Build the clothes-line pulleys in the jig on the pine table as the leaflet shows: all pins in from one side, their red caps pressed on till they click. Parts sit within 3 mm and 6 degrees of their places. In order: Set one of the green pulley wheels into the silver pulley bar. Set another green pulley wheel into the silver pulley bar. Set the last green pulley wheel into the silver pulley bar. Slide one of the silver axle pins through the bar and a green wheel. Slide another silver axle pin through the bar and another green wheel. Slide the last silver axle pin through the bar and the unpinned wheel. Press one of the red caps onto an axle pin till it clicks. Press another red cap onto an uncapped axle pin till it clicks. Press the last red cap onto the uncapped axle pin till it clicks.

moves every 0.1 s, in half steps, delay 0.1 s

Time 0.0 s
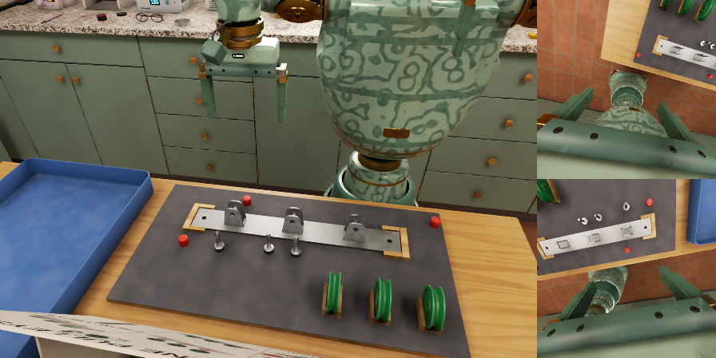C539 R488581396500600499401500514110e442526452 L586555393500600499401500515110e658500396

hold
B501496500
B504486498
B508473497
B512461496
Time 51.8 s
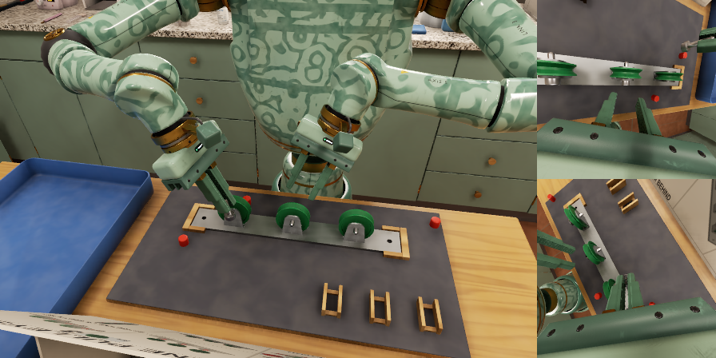C539 R482601364545589489456512411006e407562421 L513613382458589481413466536034e605566376

R539434508509488467500 L517454492479528512500
R539444510509488467500 L517452490479528512500
R539454510511488467500 L517454488481530512500
R539464510511486467500 L518456486481530512500
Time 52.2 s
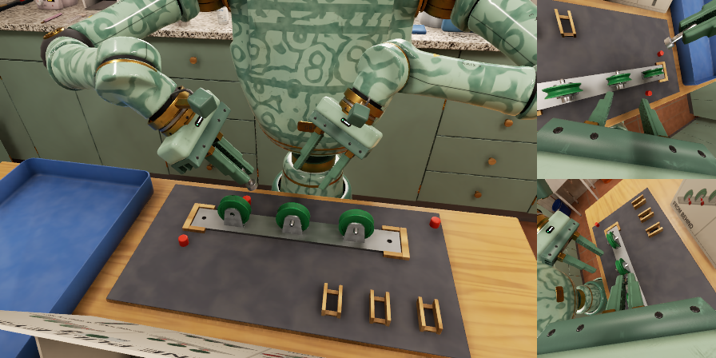C539 R491588367566575501470528409006e408562420 L516603380445581478427467559046e616563379

R541474510509486467500 L516456485481530512500
R543486512510488465500 L514462485483530510500
R543500514510488465500 L509468487483530508500
R545514517512488465500 L503476488485530509500
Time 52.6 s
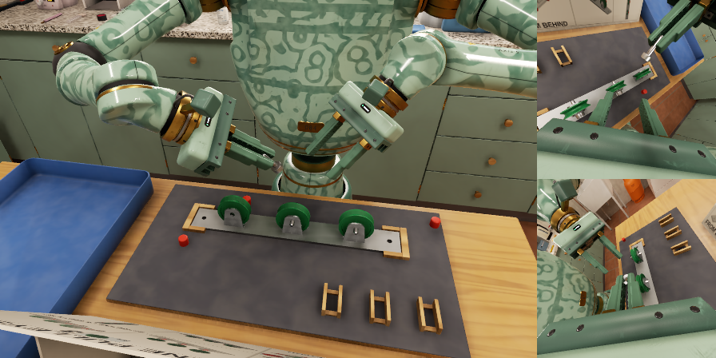C539 R500583369582555514489540409006e412567418 L520594377435573481446471579046e626559384

R544522519509488469500 L499484490487528507500
R540528518509490473500 L497492492487524507500
R531524515506492479500 L496496496491518505500
R515512508 L498498500
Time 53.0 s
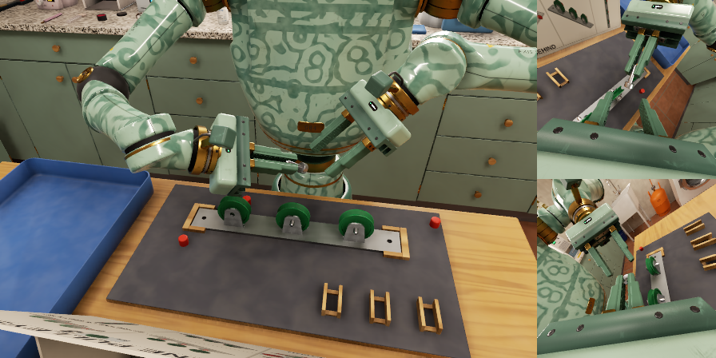C539 R509589372591534525507548412006e419578418 L520591375428568488464477590046e631557386

L500500500498502502500
hold
L500500502500500500500
L494504499500500498492
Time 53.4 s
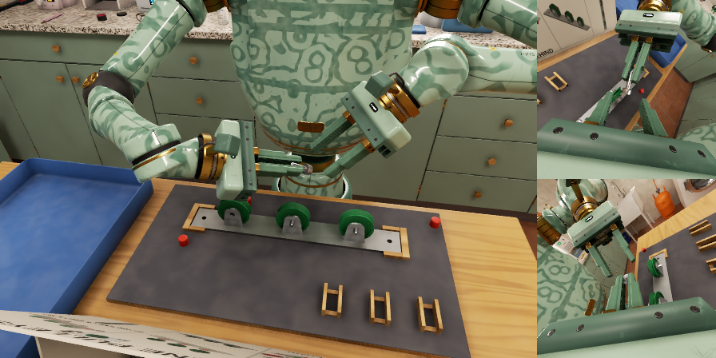C539 R510589373591532526509548413006e421581419 L519591375427568489466478592046e631557387

L484516498500502496500
L476524498500504496500
L478522498
L484514498
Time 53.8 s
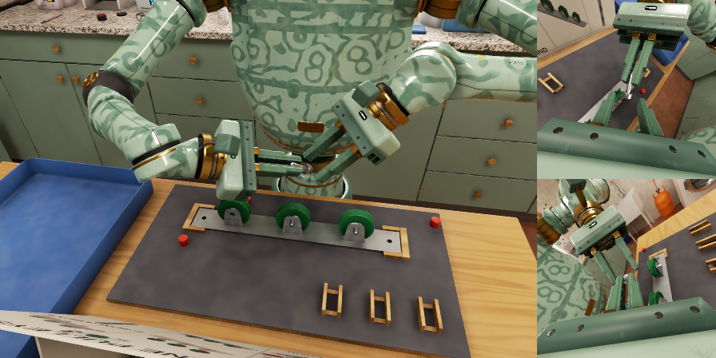C539 R510589373591532526509548413006e420581418 L516595374428569491468478592038e627559384

L492506501498500500500
hold
hold
L500498500500500500462
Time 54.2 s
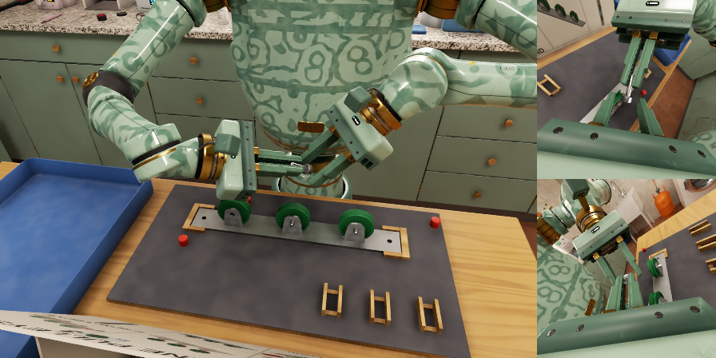C539 R510589373591532526509548413006e420581418 L514596374429569490468479592038e625561383

hold
hold
hold
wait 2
R500500502500500500525
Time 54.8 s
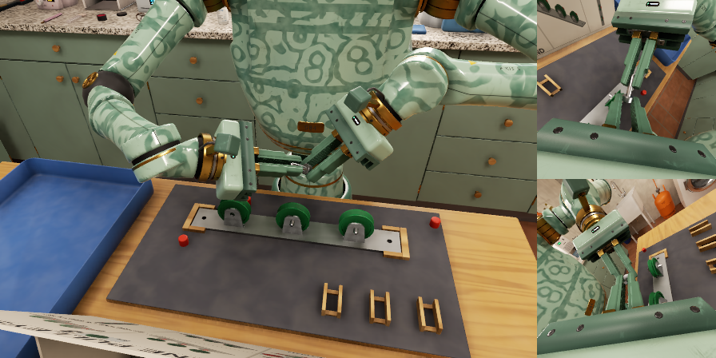C539 R510589373591532526509548413006e420581418 L514596374429569491468479592016e625561383

hold
hold
hold
R496496498 L504502502
R488490495 L510506505
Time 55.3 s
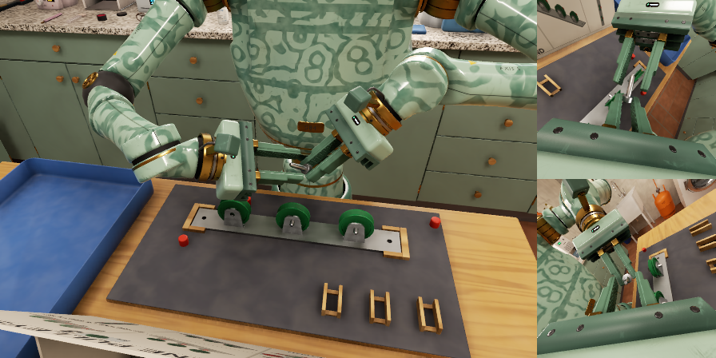C539 R510589373591532526509548413031e420581419 L514596374429569491468479592016e625560383

R479486492500504502500 L517510512502498500500
R465488488497512506500 L522510522504498498500
R453492485493520511500 L521510530506496497500
R443500486490528515500 L513512533507494495500
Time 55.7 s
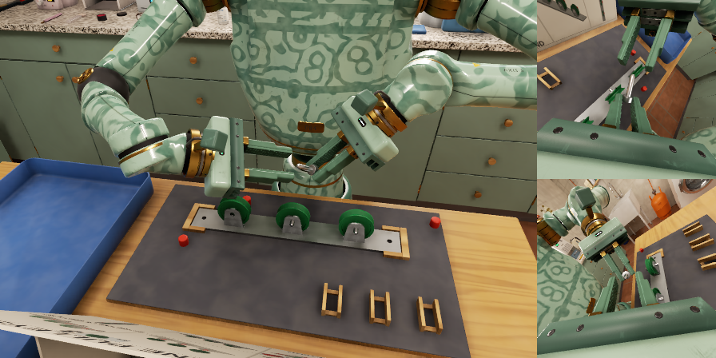C539 R505587371591534522504547412031e417579420 L517598376429570491467478592016e628561385

R439508490490532517503 L501512534509492493500
R436514494490532517500 L488514535511490493500
R436518494490532517500 L479516532511486493500
R436526498490532519500 L467518531513484493500
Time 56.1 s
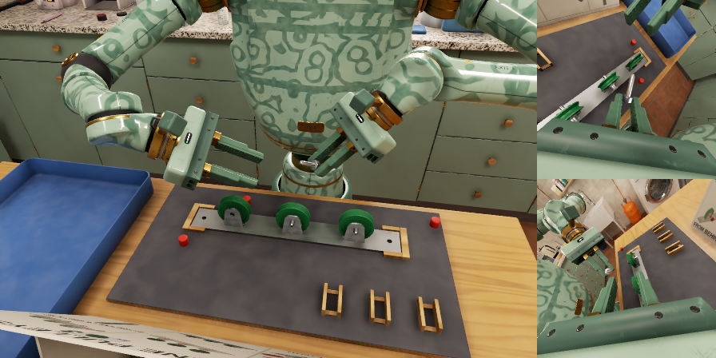C539 R492589368589546498478540411034e406575430 L518601384433573491460474588016e627563385

R438530500490530519500 L459520528515480491500
R438534500490532517500 L453522525515476489500
R442538500490532517500 L449524523517474490500
R445538503492530517500 L448526519519472490500
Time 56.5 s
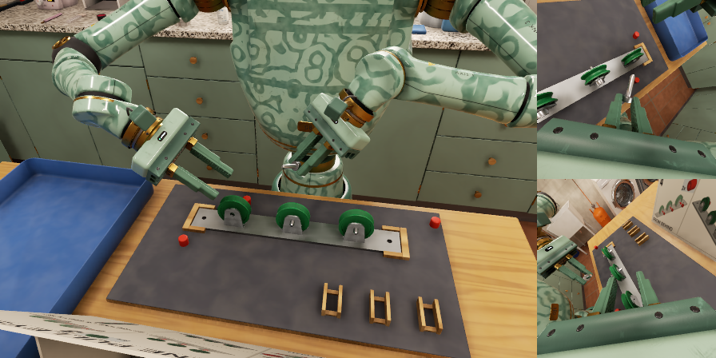C539 R478595368578556474452528417034e398572443 L509606389439578489445468577016e613569379

R451538503492528515500 L448524517519470490500
R456540502492526515500 L450524513517468490500
R462538502492524515500 L453524509517468490500
R468536503492524515500 L457526506519468490500
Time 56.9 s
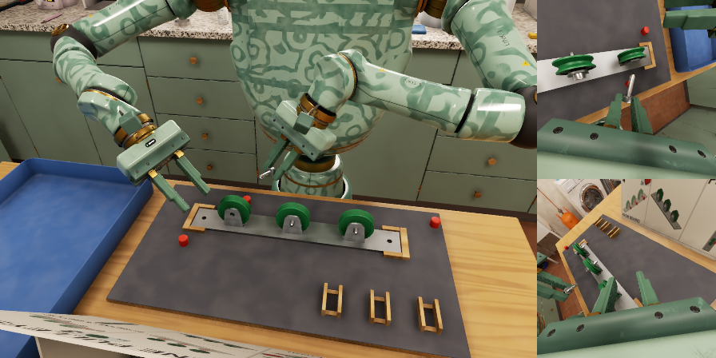C539 R467604368563562454432517428034e394569454 L497612393448584488427463557016e594573376

R472534503493524513500 L461526504519468490500
R474534501493522513500 L464526502517468490500
R478532502495520512500 L466524501517472492500
R484526500495516510500 L474520499513476493500
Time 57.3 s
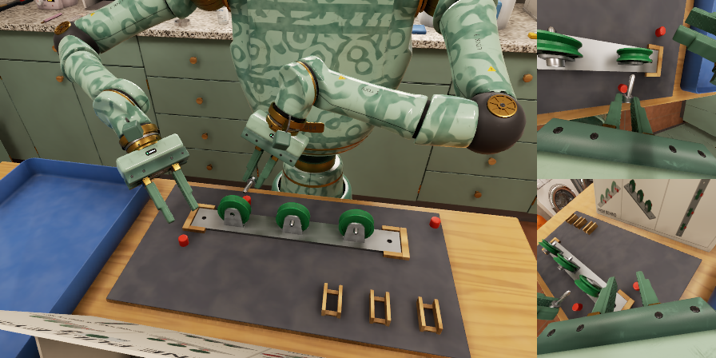C539 R461612368547565441419505441034e393570459 L488618393458590489413463532016e579575376

R492518501495512508500 L484514498508482497500
L494506499504492498500
R498500502500502502500
R498500500
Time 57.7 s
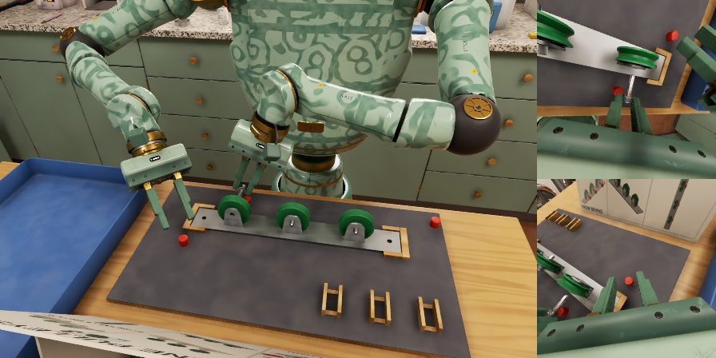C539 R458616368539565435414500449034e394573461 L484621393462592490408464517016e573576378

R500500500
R502504498500500500491 L500500500
R505514494498500500500 L498500496
R507524493 L497500490
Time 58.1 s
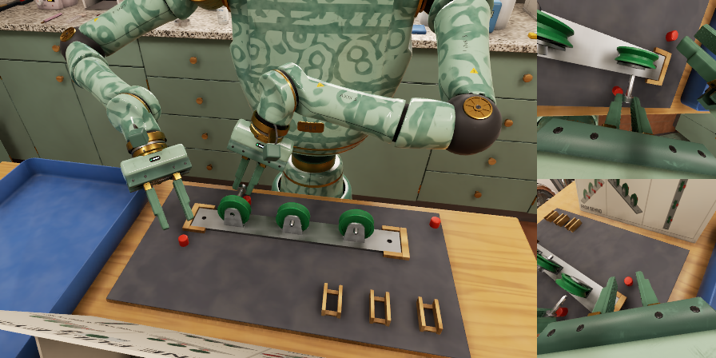C539 R458617367538566435414499449025e394573461 L484621393462592490408464517016e573576378

R507530491498500498500 L497498486
R505530490 L498498482
R505522494e505510492 L496500478498498500500
R504512498 L495500473
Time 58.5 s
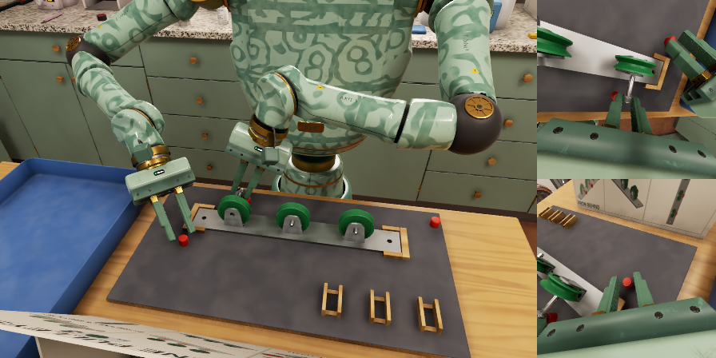C539 R459623365539564434414500449025e396577460 L484621390462592490408464517016e574575377

L493498471
L495498471
L496500480
L497500488500500502500
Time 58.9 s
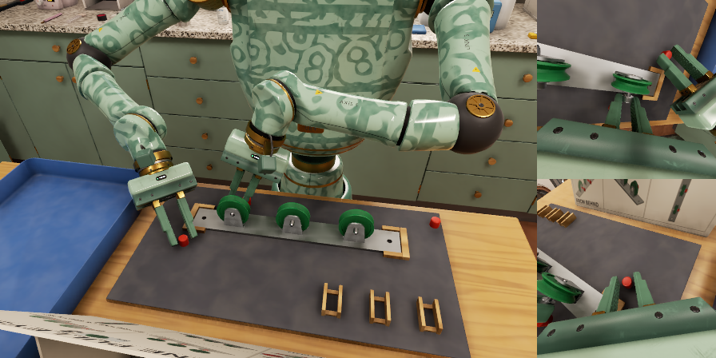C539 R460624365539564434414500449025e397578459 L482621384463592489408465517016e573575377

hold
hold
hold
R500500500500500500474
hold
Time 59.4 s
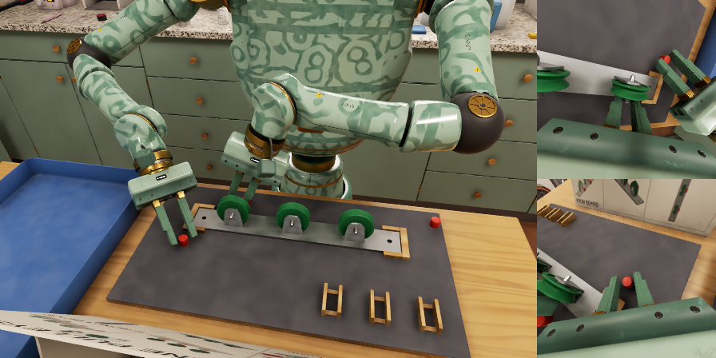C539 R460624365539564434414500449025e397578459 L482621382462592489408464517016e574575377

hold
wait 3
L500500500500500500518
hold
hold
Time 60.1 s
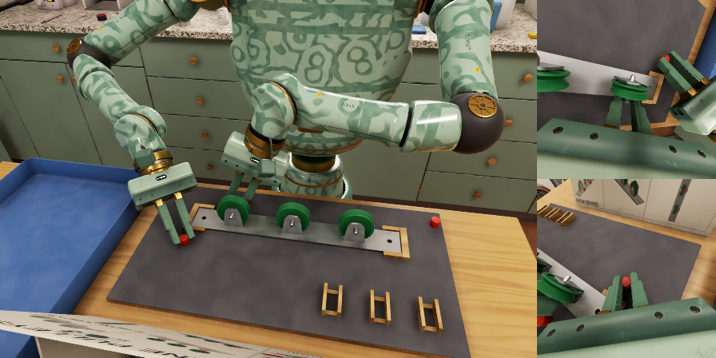C539 R460624365539564434414500449015e397578459 L482621382462592490408464517028e574575377

L500498500
R500494500 L502496504
R500480500 L506494517
R500472500504500500500 L510490525
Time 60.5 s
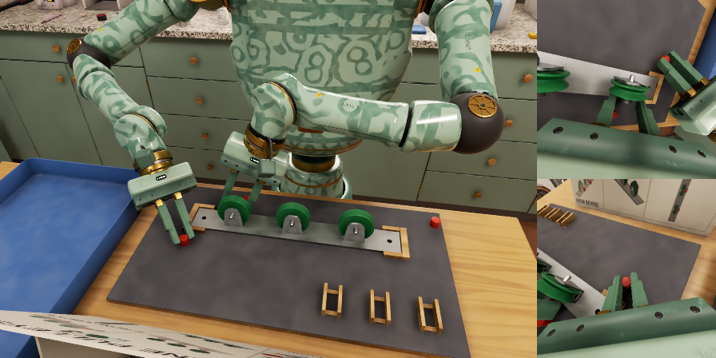C539 R460624365539564434414500449015e397578459 L482621382462592490408464517034e574575377

R504472500514502501500 L510486525498500500500
R508478501524504500500 L508486521498498500500
R512486501530506499500 L503490512498498502500
R516492502534506499500 L501492508496498502500
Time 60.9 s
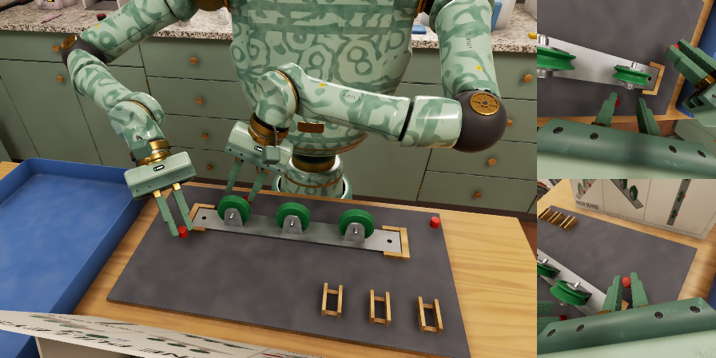C539 R460619365537571440413504451015e396575455 L484618387462592488408464517034e574574376

R516494502536506502500 L501494506496498502500
R516496502538506502500 L500494504496500502466
R516496500538508500500 L500496502496498502500
R516498502538508500500 L500498502496498502500
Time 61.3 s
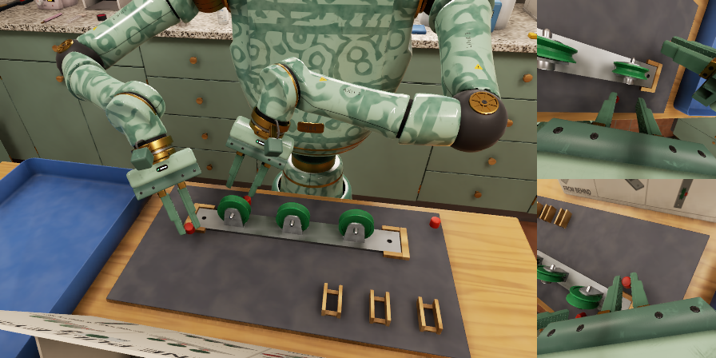C539 R464618365534584459411516458015e399574443 L484617389461591485409463517026e574573376

R516498502536506502500 L500500502496498502500
R518498502536506502500 L500500502496498502500
R518498502536506500500 L500500500496498502500
R518500502536506500500 L500502500
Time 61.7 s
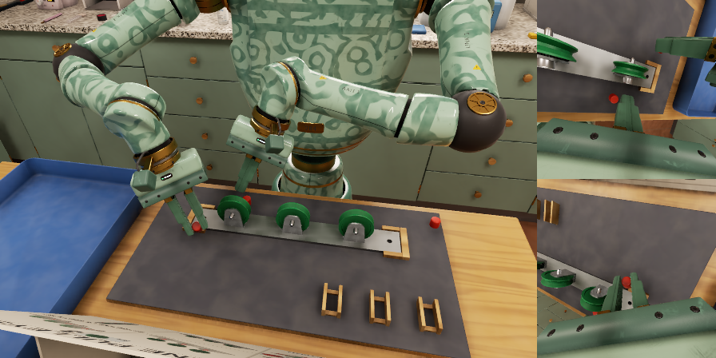C539 R467617365532593482408526469015e404572431 L484617389460590481409463516000e574574376

R518500502536506502500 L500504500496498502500
R518500502536508502500 L500504500
R518500504536508502500 L500504498496498502500
R518502504536506500500 L500504498496498504500
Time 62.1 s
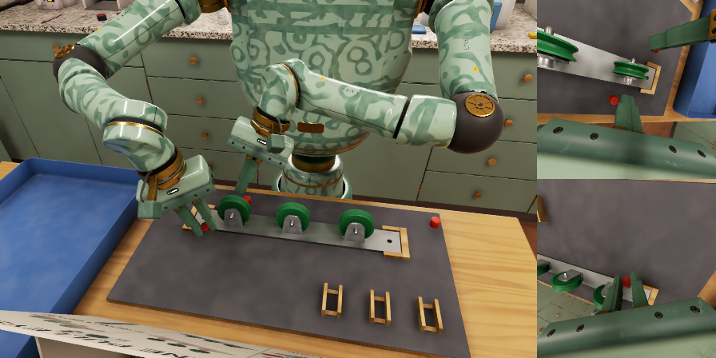C539 R471618366532595507407533483015e411569420 L484618388459589478409462516000e574575377

R518502504536506500500 L500504500496498504500
R518502506536508502500 L500504498496498502500
R518502506536508502500 L500504498496500502500
R518504506536506502500 L500504500496500502500
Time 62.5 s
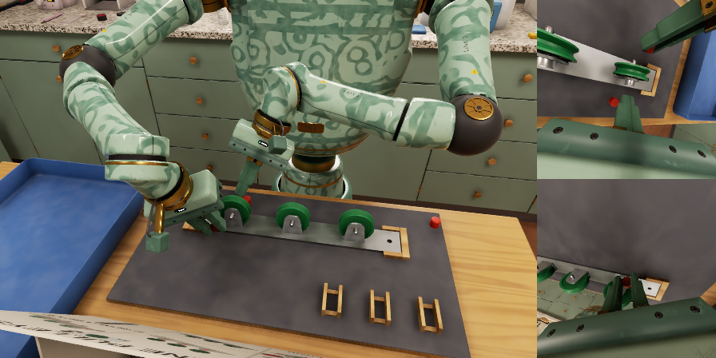C539 R474618366533590529407535495015e419566411 L484619388458587475409461516000e574576377

R518504506534506501500 L500504500496498502500
R515502508532506501500 L500502500496498502500
R513502507528506501500 L498502500
R510502505520504500500 L498500500498498502500
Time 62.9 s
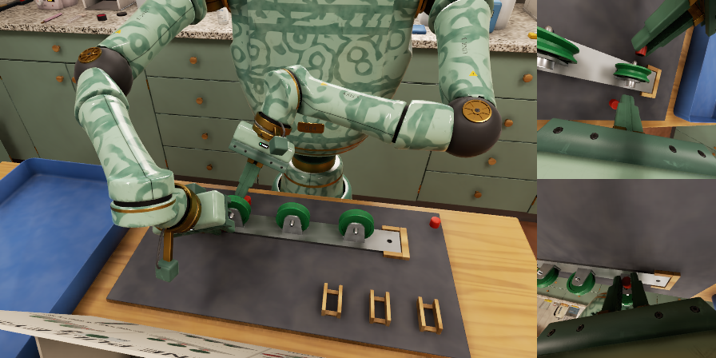C539 R478619368534578553406533511015e429565403 L484620387457586472410461516000e574577378

L500500500
hold
hold
R502498504 L500498496
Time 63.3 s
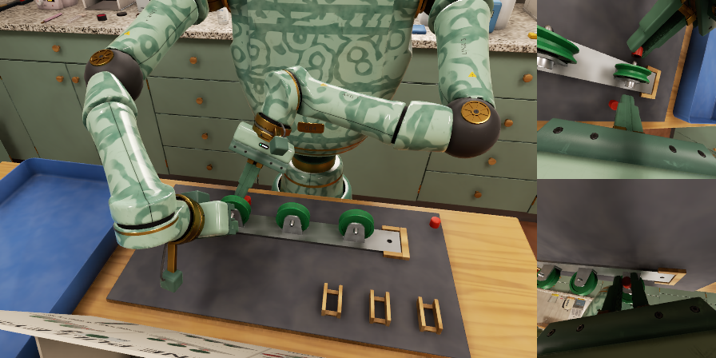C539 R479620368535573559407532516015e433565401 L483620387457585471410460516000e574578378

R501498508 L499498488
R501500510500502500500 L497498486
R503500512 L497498488e500488496
R503500514 L499498492e498490496
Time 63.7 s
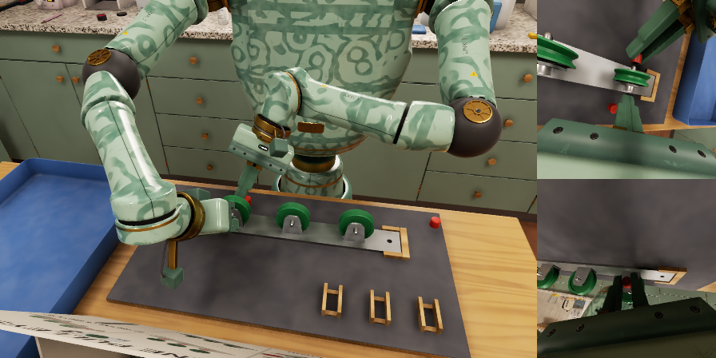C539 R480620370535573559407532516015e432565402 L483620385457585471410460516000e574577378

R503498514 L500498496
R505498515 L499500494
R503498514 L499500490
R503500514 L499498486
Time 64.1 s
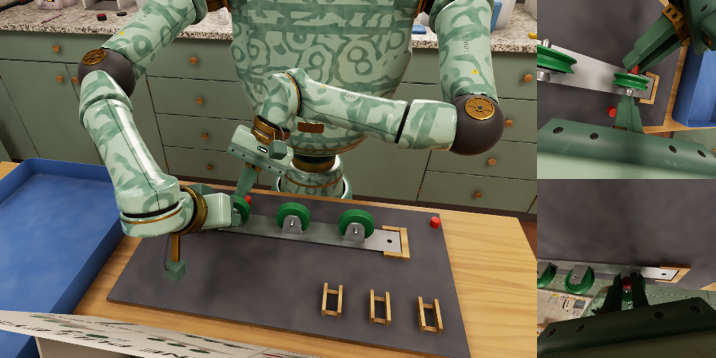C539 R480620372535573558407532517015e429565404 L483620384457586471410460516000e574576377

R504502517 L498498484
L498498484496498500500
R505502513 L499498486
R503502508 L501496492
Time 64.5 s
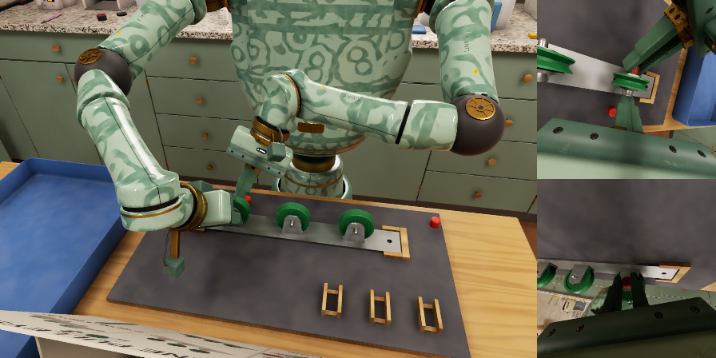C539 R480619373536574557407532517015e428565404 L483620384457586473410460516000e574576377

R502502502 L502498498
hold
hold
hold
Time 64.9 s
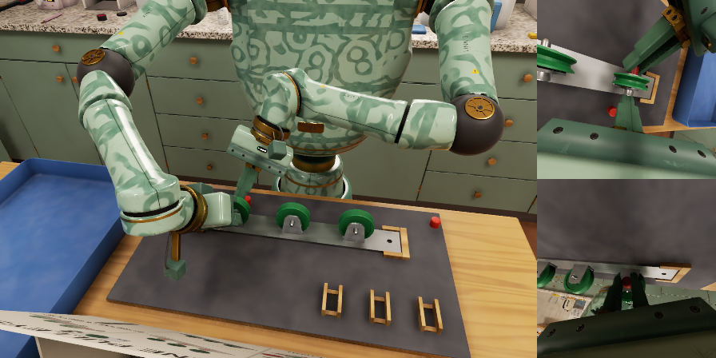C539 R480620373536573558407532517015e429566404 L483620384457586472410460516000e574576377

R500500502500500500516
hold
hold
hold
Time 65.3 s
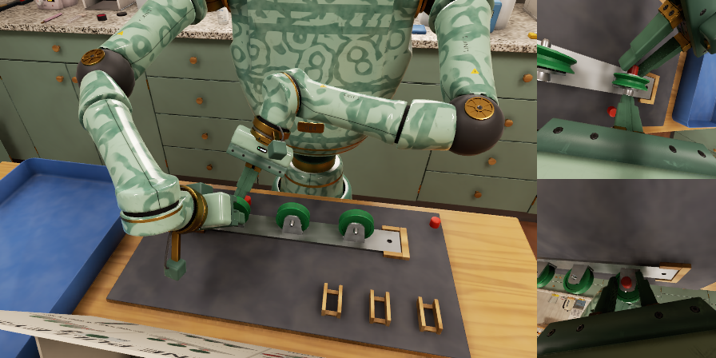C539 R480620373536573558407532517031e429566404 L483620384457586471410460516000e574576377

R500498498 L502498502
R497494490 L503498512
R494488481 L506500521500502498500
R492486477 L512498521501510494500
R492488477 L517494516501520490500
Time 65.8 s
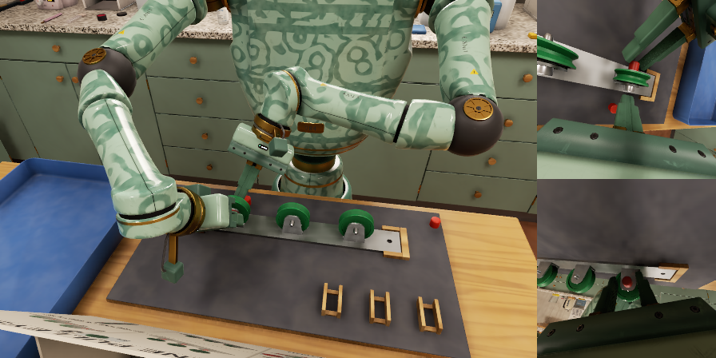C539 R479619371536573559407532517031e430565403 L484620386458586471409461516000e574576377

R495494485 L523492508501528488500
L526490501500532484500
L530490499500532482500
R500498502 L532488497500532482500
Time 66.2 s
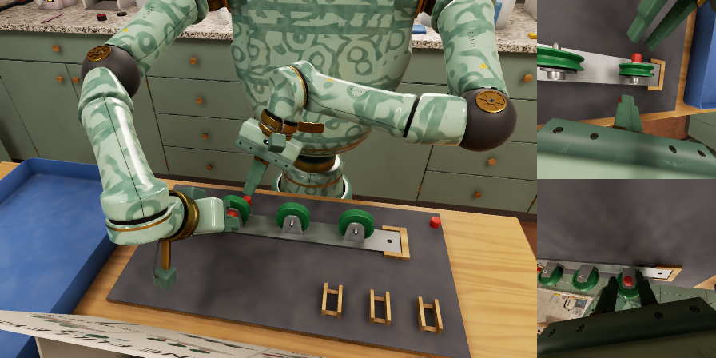C539 R478617367536573559407532517031e433563401 L488618388461590479411469534000e577572375

L537486496500534482500
L541486496498534482500
L543486494498532480500
L543484494498530480540
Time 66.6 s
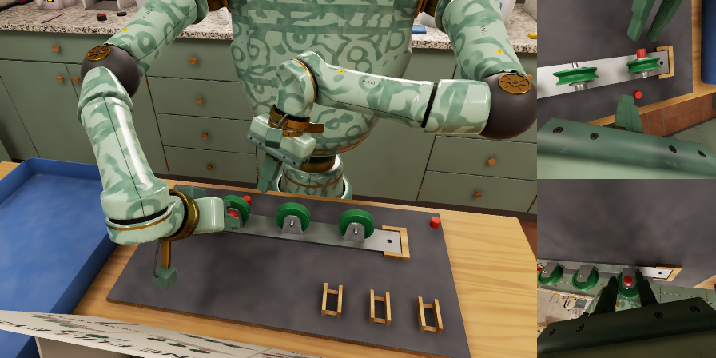C539 R478617367536573558407532517031e433563401 L496616387470594487419481556000e581565372

L547484493496532480540
L551484495496532480540
L553484493496530478513
L553484491496530476500
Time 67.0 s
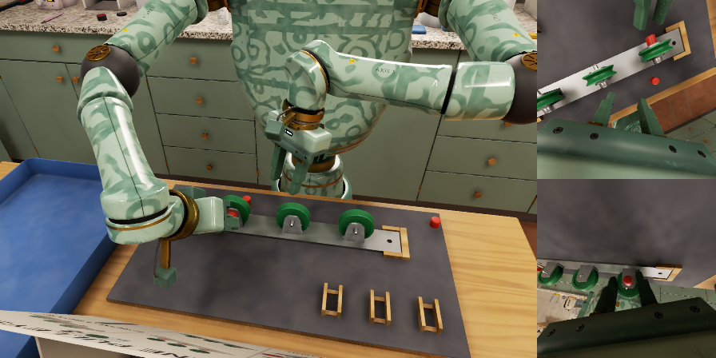C539 R478617367536573558407532517031e433563401 L506612386482598491434494575040e585557370

L555484491496530476500
L557484492494528475500
L559484492494528475500
L559484492494528475500e514470499
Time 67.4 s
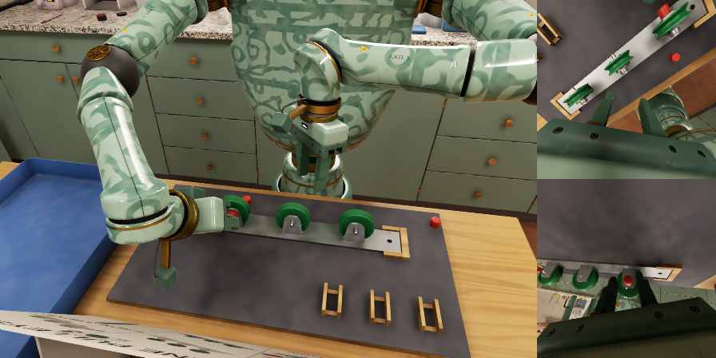C539 R478617367536573558407532517031e433563401 L518609384497600491452507588044e588549369

L559486490495526473500e512472499
L561488490495526471500e510470499
L561490490495526471500
L561492490495526471500
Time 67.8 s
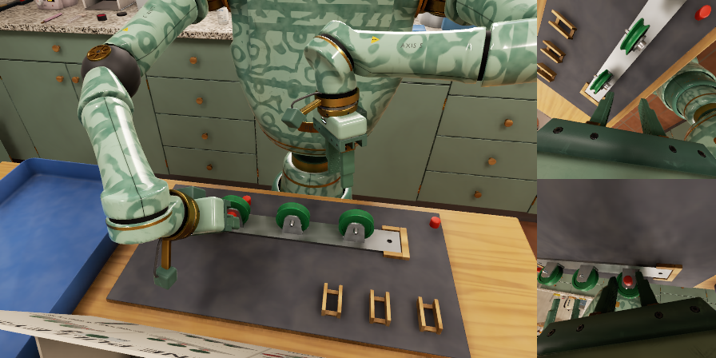C539 R478617367536573558407532517031e433563401 L532606382514598486474517595044e592543369

L559494490497524470500
L559496492497522470500
L557500492497522470500
L557502490497522470500e496488502
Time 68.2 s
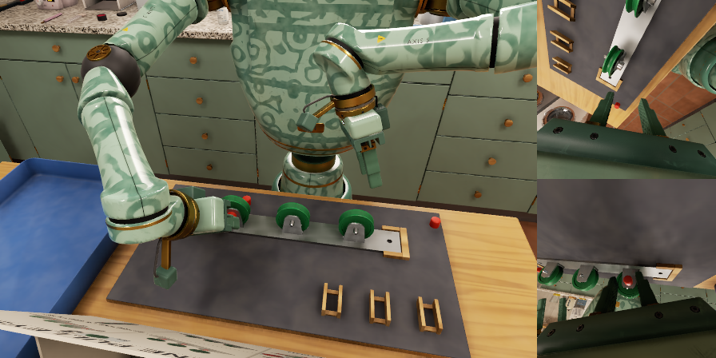C539 R478617367536573558407532517031e433563401 L545604380531593479497523597044e593536369

L555504491497522468500e494492499
L553508493497522468500
L549512493497522468500
L547516493499522468500
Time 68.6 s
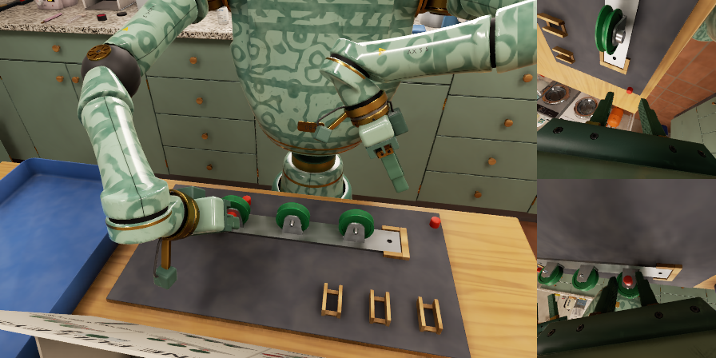C539 R478617367536573558407532517031e433563401 L557606379548583472519522596044e593534369

L545520492501520468500
L541524494501520468500
L535528495503520468500
L530532497503518470500e468534499
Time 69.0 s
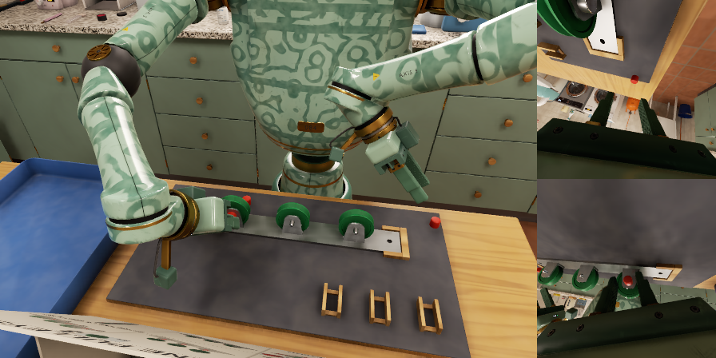C539 R478617367536573558407532517031e433563401 L567610377561570463539514591044e588536369

L524530498503516474500
L518524498502512480500
L510512501501506488500
L502502502500502496500
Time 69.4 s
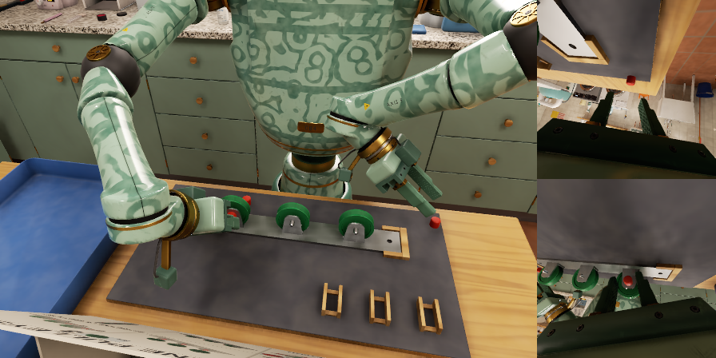C539 R478617367536573558407532517031e433563401 L572617376570558457551502586044e582542368

hold
hold
L504510498500498500491
L508522497500498498500
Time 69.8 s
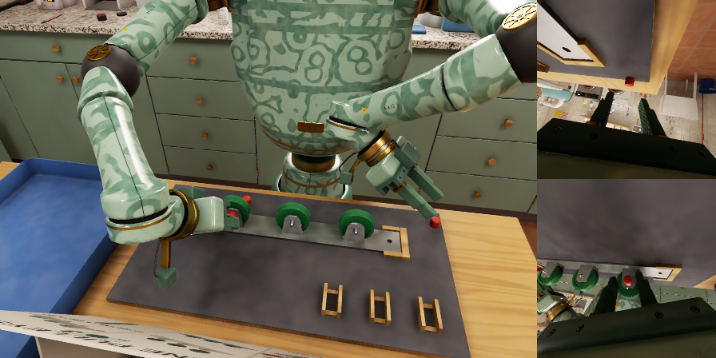C539 R478617367536573558407532517031e433563401 L572617376570556456552501585044e581542368

L511528495
L511528495
L508522497
L504514498e512518501
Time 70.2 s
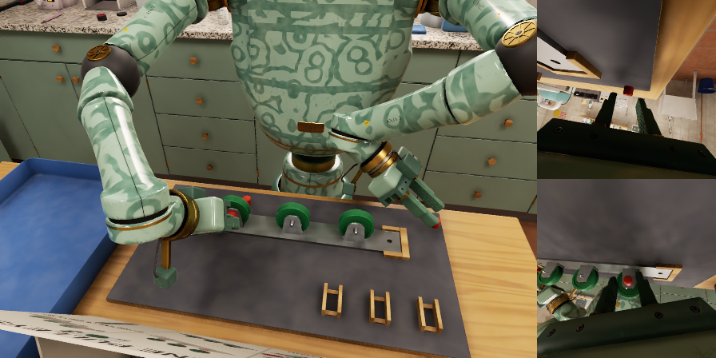C539 R478617367536573558407532517031e433563401 L574623375571556457551500586035e582547369

L502506500
hold
hold
L500498502500500500465
